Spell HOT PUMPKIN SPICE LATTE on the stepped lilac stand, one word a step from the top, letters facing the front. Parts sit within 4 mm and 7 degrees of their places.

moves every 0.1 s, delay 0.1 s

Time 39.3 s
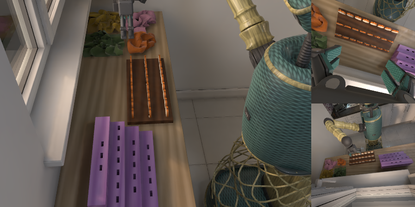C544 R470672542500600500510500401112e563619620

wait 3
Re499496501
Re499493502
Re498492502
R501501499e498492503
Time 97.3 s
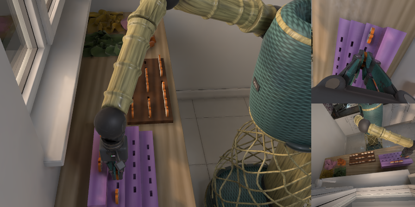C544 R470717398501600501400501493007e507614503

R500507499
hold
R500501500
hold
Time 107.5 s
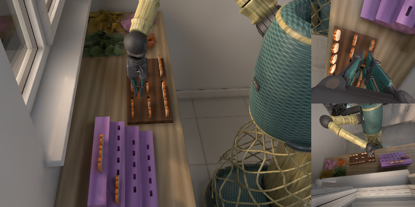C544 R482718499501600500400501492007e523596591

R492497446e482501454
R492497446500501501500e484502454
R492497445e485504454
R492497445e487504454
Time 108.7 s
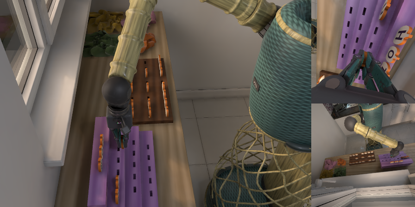C544 R472714428501600501400501493007e507603529

R494509460e499516464
R496513475e499514476
R498512488e498510488
R499508497
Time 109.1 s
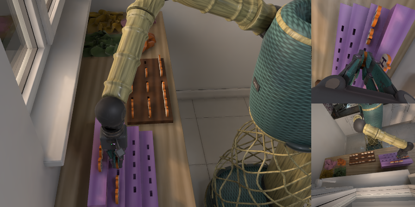C544 R469718410501600501400501493007e506610513

R500504500
R501503500
R500501500
hold
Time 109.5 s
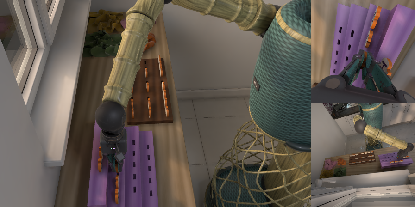C544 R469720409500600500400500493007e505612512

hold
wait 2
R500501500
R501502499
R501504499
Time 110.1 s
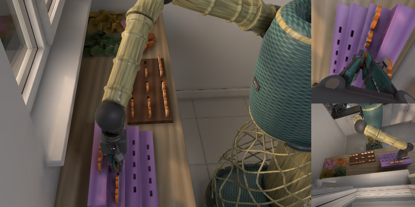C544 R469721409500600500400500493007e505612512

R501505499
R500505500
R500505500
R500505500
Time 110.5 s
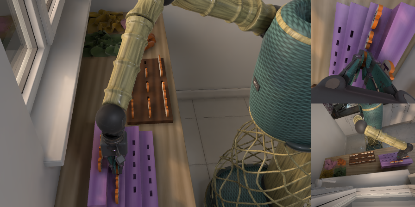C544 R469723409500600500400500493007e505613511

R500505500
R500504500
R501504500
R501504500
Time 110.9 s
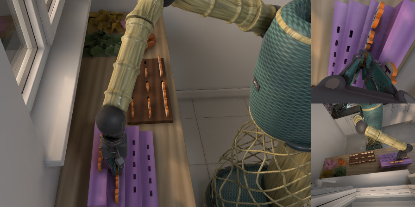C544 R469725409500600500400500493007e505614511

hold
hold
R500500500500500500514
hold
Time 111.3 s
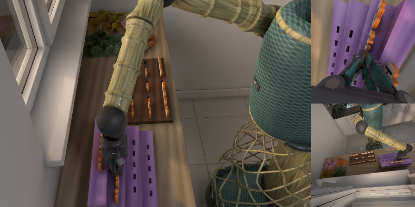C544 R469726409500600500400500493008e505614511

hold
hold
R500498500
R500489500e501497504
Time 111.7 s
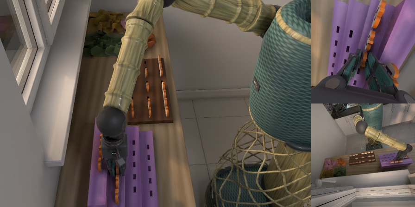C544 R469726409500600500400500493021e505614511

R501478501e502491507
R503469509e505482514
R506466518500500500509e506476523
R511475533e505476535
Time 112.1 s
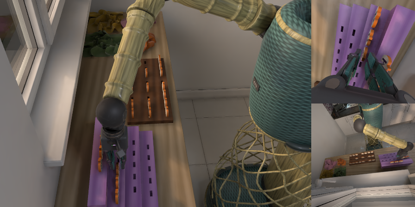C544 R470716412500600500400500493021e506610514

R514487546e505477544
R515498553e504481547
R516503554e505484547
R516506553e505488546
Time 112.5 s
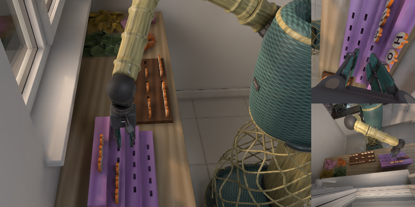C544 R476711431499600500400499493030e509600531

R516507553e507490545
R516507553e508490545
R516507553e509492544
R516507553e511493544
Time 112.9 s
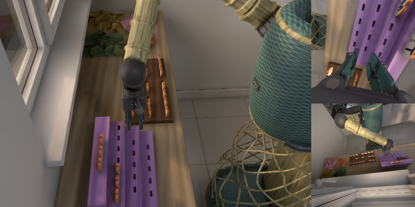C544 R483714454500600499400499493030e512595551

R516507553e512495544
R516506552e513496545
R516506552e515497545
R516507553e517498545
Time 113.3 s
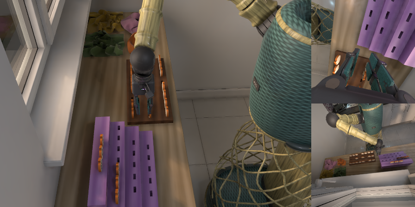C544 R490717477500600500400500493030e517592571

R516507552e519499545
R516506552e520501545
R516506552e522503546
R516506552e524504547
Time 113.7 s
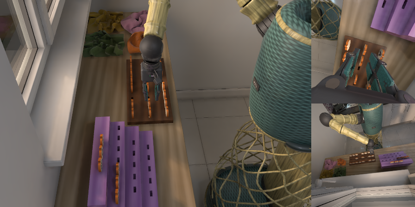C544 R497720499500600499400500493030e526592591

R516507552501499500500e527506547
R516507552e529508547
R516509551e530511546
R514512548501500499500e528514543
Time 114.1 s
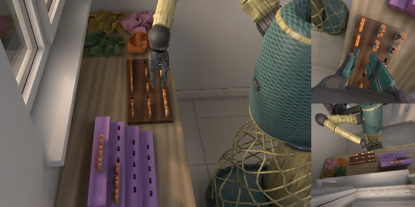C544 R505723522499600499400499492030e538595612

R512515543
R509516530
R504515517
R501510506501500500500
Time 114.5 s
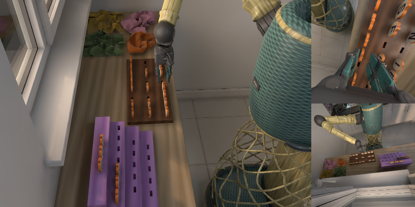C544 R510729538500600499400500492030e549601627

R500505501
hold
hold
hold
hold
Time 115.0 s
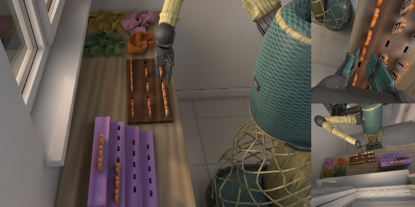C544 R510731539500600500400500492030e548602628

hold
R500509500e495506500
R501518500e490510498
R501522500e488510496
R500521499e488509495
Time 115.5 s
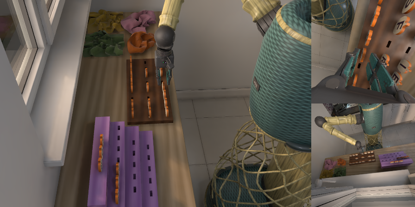C544 R510735539500600500400500492030e546604627

R500516499
R500510500
hold
R501501500
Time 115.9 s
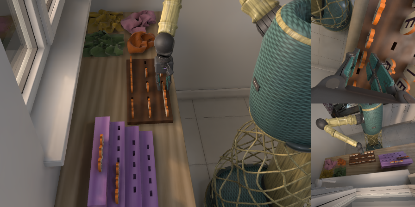C544 R510742539500600500400500492030e542607625

hold
R500500499500500500470
hold
hold
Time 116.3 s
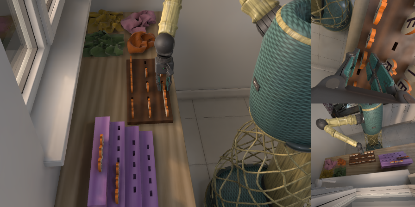C544 R510743539500600500400500492028e542607625

hold
hold
hold
R500496500
R500489500
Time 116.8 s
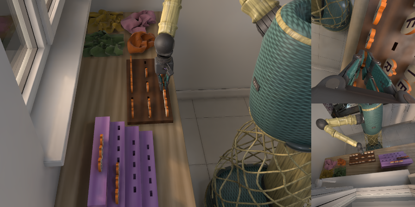C544 R510743539500600500400500492007e542607625

R501479499
R501470499e517488508
R498467493e513487503
R493470481e500484489
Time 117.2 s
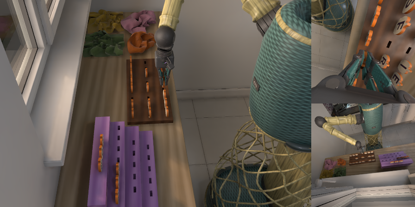C544 R510732539500600500400500492007e547604627

R488477467e485482473
R484484455e473484460
R483489450e469487456
R483492449e470491455
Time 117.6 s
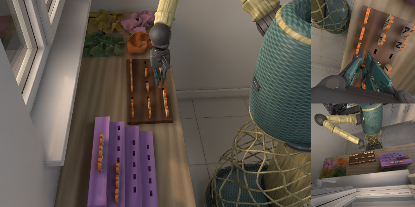C544 R504723523500600501400501492007e542596617

R483494450e472494455
R482495450e473496455
R482495449e475497455
R482495449e477499456
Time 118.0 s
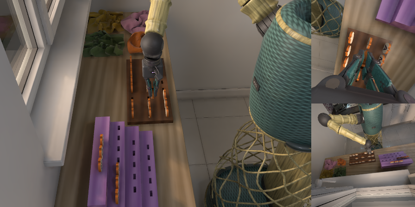C544 R497721502501600501400501492007e529593597

R482495449e479501456
R482495449e481503457
R482495449e483504457
R482495450e484505457
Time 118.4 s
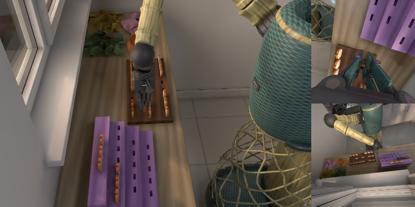C544 R489719480501600500400501492007e519593577

R482495450e486506458
R483495450499501501500e487507458
R483495449e488509458
R482495449e490509457
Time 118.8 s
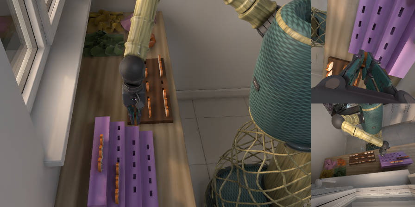C544 R481716458501600500400501493007e512595558

R482496450e491511457
R482496450e492513457
R483499451e493515457
R484503454500500501500e494516458
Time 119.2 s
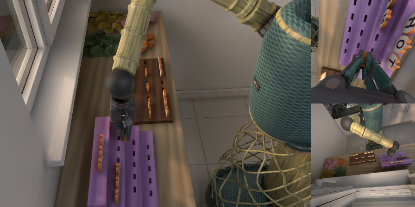C544 R473715436501600500400501493007e508600540

R487508463e494516466
R491512476
R495512489
R498508498
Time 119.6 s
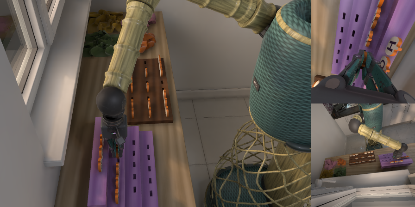C544 R468718422500600500400500493007e505607525

R500504501
R501502500
hold
hold
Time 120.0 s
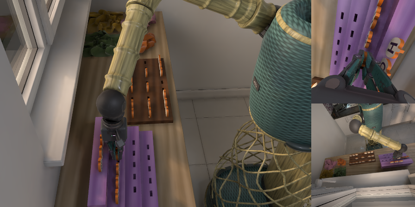C544 R468720422500600500400500493007e505608523

hold
R500500501
R501502500
R501503499
R501504499
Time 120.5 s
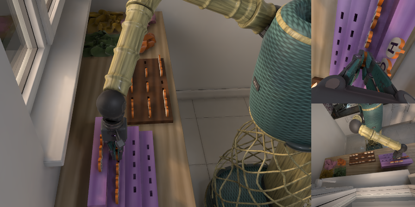C544 R468721422500600500400500493007e505608523

R500505500
R500505500
R500505500
R501505500
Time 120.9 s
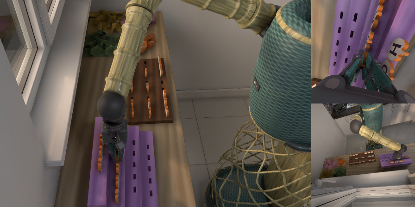C544 R468723422500600500400500493007e505609522

R501505500e498505501
R500505500
R500505500
R500503500
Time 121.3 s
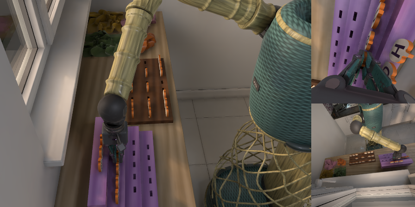C544 R468725422500600500400500493007e504611522

hold
hold
R500501500500500500514
hold
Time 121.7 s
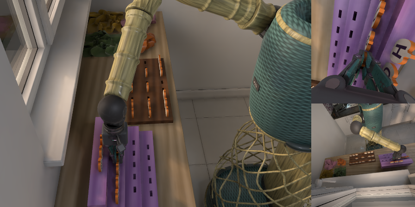C544 R468726422500600500400500493007e504611522

hold
hold
R501494500
R501485500
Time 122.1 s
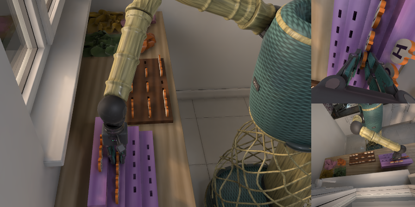C544 R468726422500600500400500493021e504611522

R500475500e504489506
R501468501e505486508
R506471509e507482514
R514481523e507480524
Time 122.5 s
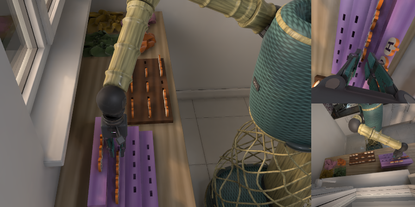C544 R468716422500600500400500493021e506607524

R520491535500500500509e507481534
R524499543e507483538
R526505545e508486539
R526507544e508488537
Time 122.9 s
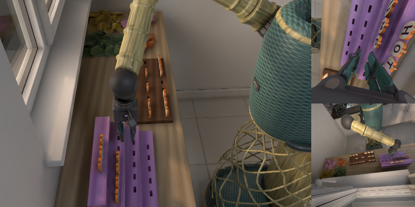C544 R478712438499600500400499493021e509598538

R527509544e513480529
R526509545e523466515
R527509545501499499500e531457502
R527508544e534456494
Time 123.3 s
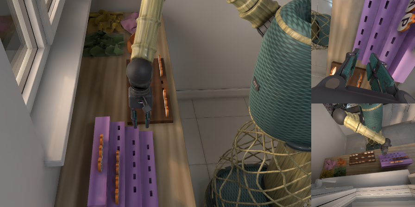C544 R489716457499600499400499493030e516588550

R526508544e535458490
R526509545e535461487
R526510544e533466483
R525510544e527474488
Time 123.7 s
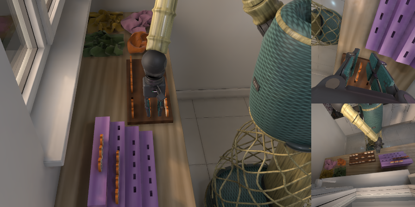C544 R501720476500600500400500492030e531570546

R524513541e518484495
R522516538e513488490
R517517530e507493485
R511516518
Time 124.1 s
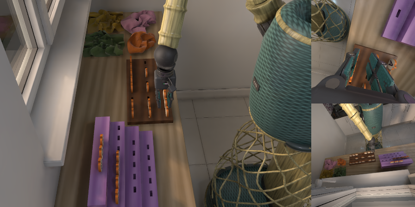C544 R511726494500600500400500492030e540562542

R506513508
R502508503
R500503501
hold
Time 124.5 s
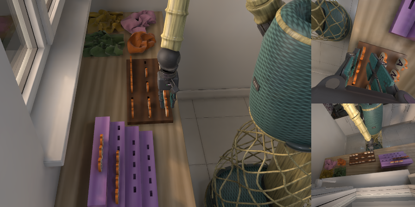C544 R513731497500600500400500492030e539562537

R500500499
hold
hold
R501509500e498503486
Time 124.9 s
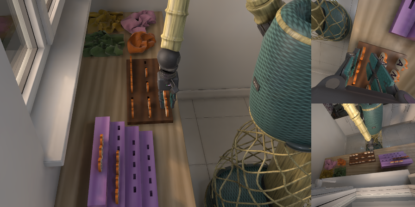C544 R513731497500600500400500492030e539562537

R501518499e494507472
R501522498e490511470
R500522499e489512475
R501517501
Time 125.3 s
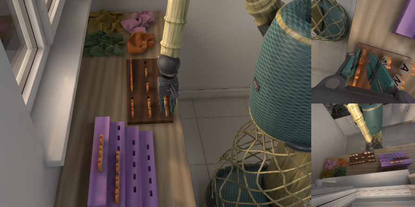C544 R513738496500600500400500492030e536565528

R501510500
R501504500
hold
hold
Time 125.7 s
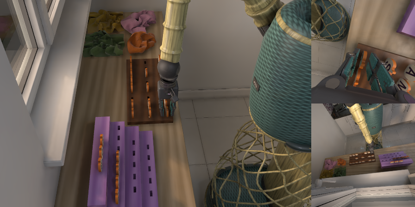C544 R514743497500600500400500492030e533569522

R500500500500500500470
hold
hold
hold
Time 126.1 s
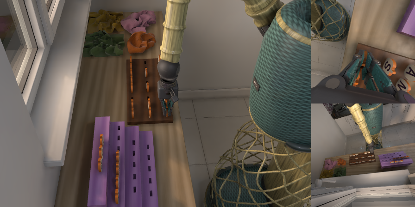C544 R513743497500600500400500492007e533569522

R500498500
R500492500
R499485498
R494477490
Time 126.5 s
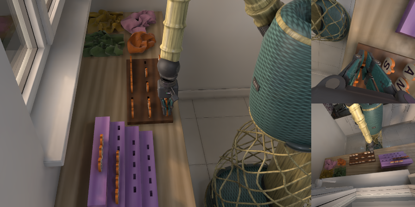C544 R513740497500600500400500492007e534568524

R486472480
R478474470e502496518
R472479462e494504510
R468484458e490508500
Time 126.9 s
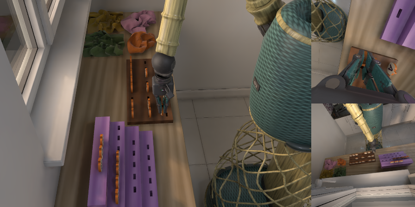C544 R506729487500600501400500492007e538564531

R468486456e489510493
R469487456e489511489
R469487457e490512487
R468487457499501501500e490513485
